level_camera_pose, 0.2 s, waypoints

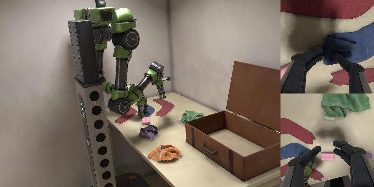R 90 624 1803, 16 98 8, 14 6 -99, 30, tips 0 -24 145, 12 23 146, -12 23 146. L -46 794 1931, 5 99 11, 46 -12 88, 21, tips 0 19 145, 12 -19 147, -12 -19 147. Base. Camera 815, -3 31 95, 100 9 0
R522656701516598508514506401030t500500500i500500500m500500500 L489699733505599511546488588021t500500500i500500500m500500500 B500500500

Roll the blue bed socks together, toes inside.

L489699733505599509546489588011t500496501i500506500m500506500
